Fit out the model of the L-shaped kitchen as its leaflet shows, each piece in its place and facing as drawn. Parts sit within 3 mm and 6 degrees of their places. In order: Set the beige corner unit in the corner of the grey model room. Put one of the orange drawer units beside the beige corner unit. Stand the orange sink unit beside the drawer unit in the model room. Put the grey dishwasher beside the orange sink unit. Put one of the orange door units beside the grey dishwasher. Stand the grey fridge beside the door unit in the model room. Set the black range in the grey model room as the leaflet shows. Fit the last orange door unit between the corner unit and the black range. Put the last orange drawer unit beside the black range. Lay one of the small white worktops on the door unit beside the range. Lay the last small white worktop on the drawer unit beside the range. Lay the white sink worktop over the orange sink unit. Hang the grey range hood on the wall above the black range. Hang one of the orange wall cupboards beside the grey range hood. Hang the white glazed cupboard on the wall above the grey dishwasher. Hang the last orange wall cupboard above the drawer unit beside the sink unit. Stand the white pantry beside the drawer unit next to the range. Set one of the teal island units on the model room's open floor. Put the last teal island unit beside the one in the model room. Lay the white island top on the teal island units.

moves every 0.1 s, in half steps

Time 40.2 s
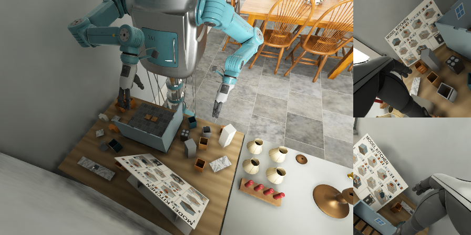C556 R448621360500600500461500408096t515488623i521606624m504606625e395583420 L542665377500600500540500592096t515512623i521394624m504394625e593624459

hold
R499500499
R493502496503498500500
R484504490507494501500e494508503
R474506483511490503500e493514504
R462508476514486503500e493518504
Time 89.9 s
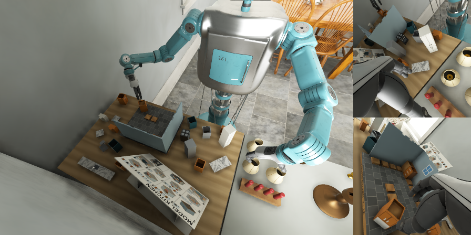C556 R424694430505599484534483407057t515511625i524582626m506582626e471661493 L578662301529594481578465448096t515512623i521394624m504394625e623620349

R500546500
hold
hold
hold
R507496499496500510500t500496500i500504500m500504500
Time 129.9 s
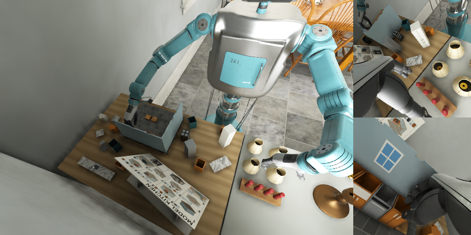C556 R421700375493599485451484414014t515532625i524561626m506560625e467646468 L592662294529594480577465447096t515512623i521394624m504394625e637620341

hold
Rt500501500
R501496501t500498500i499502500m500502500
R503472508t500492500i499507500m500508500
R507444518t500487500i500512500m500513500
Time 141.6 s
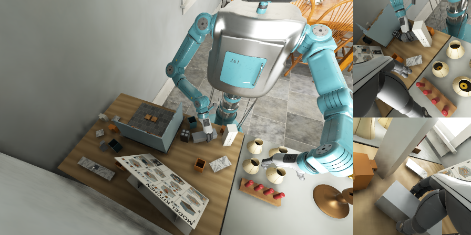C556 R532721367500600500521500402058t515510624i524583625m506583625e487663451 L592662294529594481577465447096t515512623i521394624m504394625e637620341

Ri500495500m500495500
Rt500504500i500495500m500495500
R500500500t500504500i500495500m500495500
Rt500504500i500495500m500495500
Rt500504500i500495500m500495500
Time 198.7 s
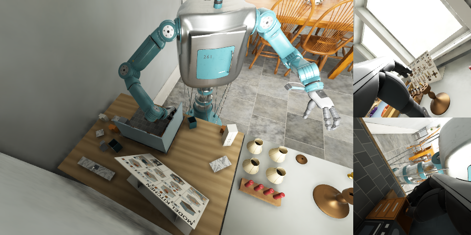C556 R484708389538592489539495592000t516539624i524553625m506553625e424644427 L643654344510585449483552584096t515512623i521394624m504394625e657653453

hold
R501500499t500506498i499497499m500497499
R501498499t499500500i500499500m500499500
Rt500499500i500501500m500501500
R500494500t500498500i500502500m500502500
R494472503t500498500i500502500m500502500
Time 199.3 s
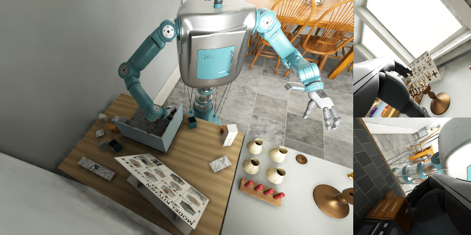C556 R484707389538592489539495592003t515537624i524554626m506555625e424644427 L643654344510585449483552584096t515512623i521394624m504394625e657653453

R483448511t500498500i500503500m500503500
R469440537504500496500t500492500i500510500m500509500
R455448565508500491500t500486500i500515500m500515500
R441468588514500489500t500482500i500518500m500518500
R431486603520498483500t500481500i499518500m500518500
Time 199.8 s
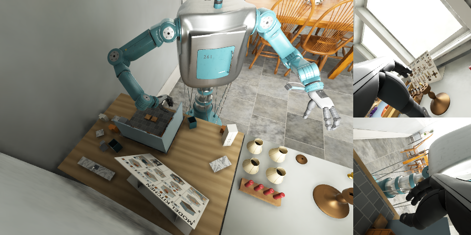C556 R473695405544590495539486591036t515521624i524572626m506572625e413629436 L643654344510585449484552584096t515512623i521394624m504394625e657653453

R427496608523498477500t500481500i499518500m500518500
R428500601524500476500t500485500i500515500m500515500
R449502565518500484500
R473500530
R484500513503498497500
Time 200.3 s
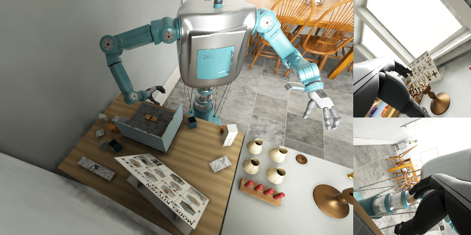C556 R460694424556582508535468588071t515504624i524589626m506589625e407613442 L643654344510585449483552584096t515512623i521394624m504394625e657653453

R484500510503500497500
R484502510506500497500
R486502511
R486502511503500497500
R484500510503500497500
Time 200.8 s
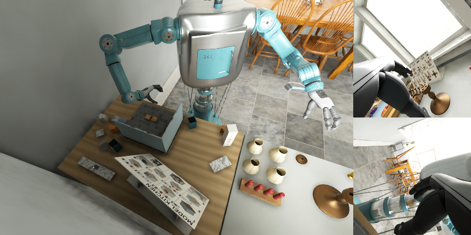C556 R457695426558581510534464587071t515503624i524590626m506590625e407612443 L643654344510585449483552584096t515512623i521394624m504394625e657653453

R484500510503500497500
R484500510503500497500
R484500510503500497500
R489502509503498497500
R492502509504498496500e500524517
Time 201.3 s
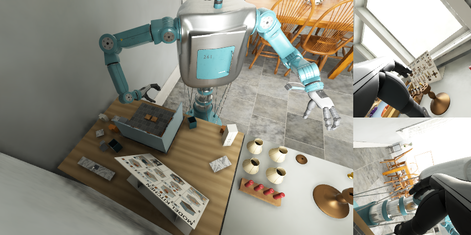C556 R453695429561578513533461586071t515503624i524590626m506590625e407611443 L643654344510585449483552584096t515512623i521394624m504394625e657653453

R487502510e500532534
R465500516508512503500e496506533
R446500514513524507500e496490521
R442498510517530508500e497498528
R441498506520538514500e500520554
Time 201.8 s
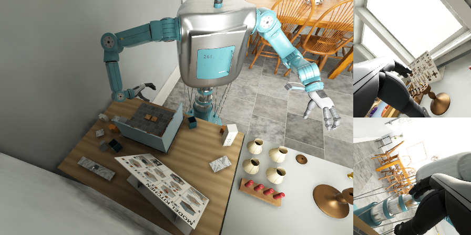C556 R442694432560580511548454574071t515503624i524590626m506590625e407613450 L643654344510585449484552584096t515512623i521394624m504394625e657652453

R435500503523548520500e506536574
R431498496524554527500e512540576
R436498487526558528500e516540566
R442498482523558528500e517534557
R446498480521558530500e517528551
